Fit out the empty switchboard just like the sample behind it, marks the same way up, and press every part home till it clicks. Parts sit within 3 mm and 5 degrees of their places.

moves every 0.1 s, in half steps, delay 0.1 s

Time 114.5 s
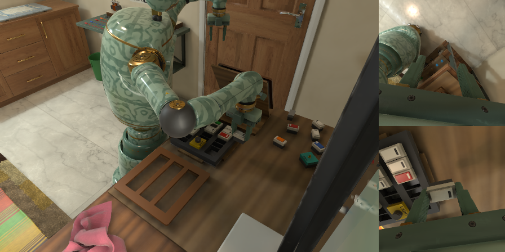C540 R542658425501600499577499436045e491599374 L534628584500600501600500496057e489585639

R430522554503494503500
R450528538
R472530520501496501500
R488524508500494500500
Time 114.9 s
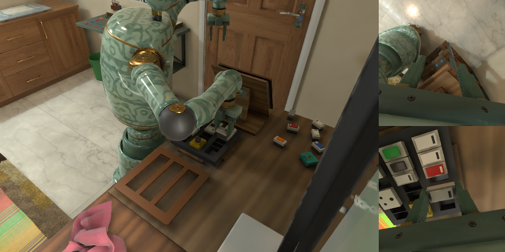C540 R529663435500600500579500439045e491601374 L534628584500600501600500496057e489585639

R496514501
R499506501500498500500
hold
hold
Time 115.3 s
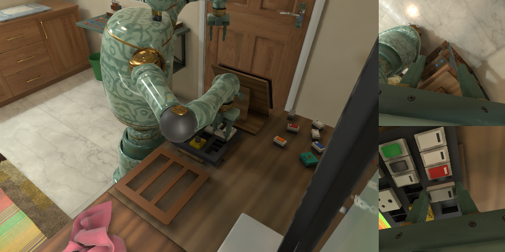C540 R529666436500600500581500441045e491602374 L534628584500600501600500496057e489585639

hold
R500500500
R501502501
R503506500
R500510500
R499510499
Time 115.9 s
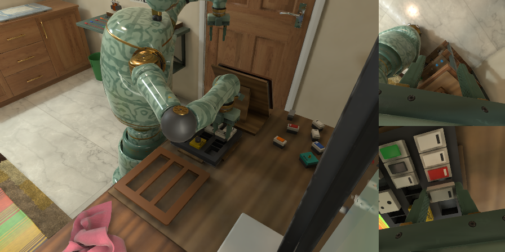C540 R529667436500600500581500441045e492603375 L534628584500600501600500496057e489585640

R500510500
R500510500
R499512501
R497512500
